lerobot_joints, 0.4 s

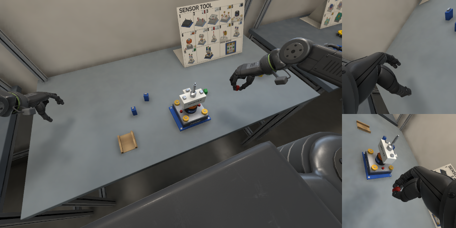R joints 95 105 -102 114 107 -53 -38, 379 -425 165, 0 -2 -100, 77 64 -1, 7, tips 12 28 104, 21 46 106, 5 49 105, -8 35 48, -18 34 43. L joints 104 58 -123 98 81 -32 21, 570 262 132, 0 0 -100, -90 43 0, 66, tips 12 0 104, 20 -78 105, 5 -79 106, -8 -34 56, -18 -33 50. Torso joints 747. Base. Head -23 57. Camera 117 -28 584, 50 -21 -84, -39 -92 0
{"right_j1.pos": 95.0, "right_j2.pos": 104.6, "right_j3.pos": -102.2, "right_j4.pos": 114.2, "right_j5.pos": 106.6, "right_j6.pos": -52.9, "right_j7.pos": -37.9, "right_grip.pos": 9, "right_thumb_x.pos": 12.2, "right_thumb_y.pos": 27.9, "right_thumb_z.pos": 104.4, "right_index_x.pos": 20.7, "right_index_y.pos": 45.9, "right_index_z.pos": 105.9, "right_middle_x.pos": 5.0, "right_middle_y.pos": 49.1, "right_middle_z.pos": 105.2, "right_ring_x.pos": -8.1, "right_ring_y.pos": 35.2, "right_ring_z.pos": 47.7, "right_little_x.pos": -18.1, "right_little_y.pos": 34.1, "right_little_z.pos": 43.3, "left_j1.pos": 103.5, "left_j2.pos": 57.8, "left_j3.pos": -122.6, "left_j4.pos": 98.0, "left_j5.pos": 81.2, "left_j6.pos": -32.3, "left_j7.pos": 21.1, "left_grip.pos": 82, "left_thumb_x.pos": 12.3, "left_thumb_y.pos": 0.3, "left_thumb_z.pos": 104.3, "left_index_x.pos": 19.9, "left_index_y.pos": -78.3, "left_index_z.pos": 105.4, "left_middle_x.pos": 5.0, "left_middle_y.pos": -79.1, "left_middle_z.pos": 105.6, "left_ring_x.pos": -8.3, "left_ring_y.pos": -33.9, "left_ring_z.pos": 55.5, "left_little_x.pos": -18.1, "left_little_y.pos": -33.1, "left_little_z.pos": 50.3, "t1.pos": 747.4, "forward.pos": 0.0, "left.pos": 0.0, "turn_left.pos": 0.0, "pan.pos": -22.8, "tilt.pos": 57.2}

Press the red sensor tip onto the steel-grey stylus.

{"right_j1.pos": 97.3, "right_j2.pos": 93.2, "right_j3.pos": -93.3, "right_j4.pos": 125.8, "right_j5.pos": 96.2, "right_j6.pos": -57.5, "right_j7.pos": -8.3, "right_grip.pos": 0, "right_thumb_x.pos": 14.6, "right_thumb_y.pos": 44.1, "right_thumb_z.pos": 98.6, "right_index_x.pos": 18.0, "right_index_y.pos": 36.4, "right_index_z.pos": 102.1, "right_middle_x.pos": 4.7, "right_middle_y.pos": 41.8, "right_middle_z.pos": 101.9, "right_ring_x.pos": -9.1, "right_ring_y.pos": 36.2, "right_ring_z.pos": 46.7, "right_little_x.pos": -18.1, "right_little_y.pos": 35.1, "right_little_z.pos": 42.3, "left_j1.pos": 103.6, "left_j2.pos": 57.9, "left_j3.pos": -122.6, "left_j4.pos": 98.1, "left_j5.pos": 81.3, "left_j6.pos": -32.5, "left_j7.pos": 21.0, "left_grip.pos": 83, "left_thumb_x.pos": 12.4, "left_thumb_y.pos": 0.7, "left_thumb_z.pos": 104.6, "left_index_x.pos": 20.1, "left_index_y.pos": -78.7, "left_index_z.pos": 105.4, "left_middle_x.pos": 5.0, "left_middle_y.pos": -79.6, "left_middle_z.pos": 105.5, "left_ring_x.pos": -8.3, "left_ring_y.pos": -34.0, "left_ring_z.pos": 55.0, "left_little_x.pos": -17.9, "left_little_y.pos": -33.1, "left_little_z.pos": 50.3, "t1.pos": 746.4, "forward.pos": 0.0, "left.pos": -0.1, "turn_left.pos": 0.0, "pan.pos": -22.8, "tilt.pos": 57.2}
